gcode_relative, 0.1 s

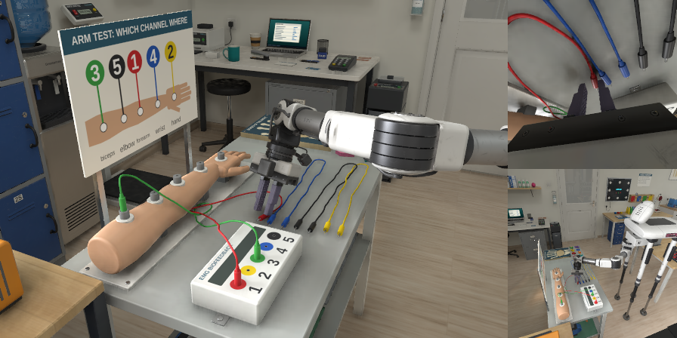R 796 152 25, 8 40 -91, -98 19 0, 21. Base. Camera 349 920 540, 48 -77 -42, -85 -53 0

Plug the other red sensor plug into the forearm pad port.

G91 G1 X0.0 Y0.2 Z-3.1
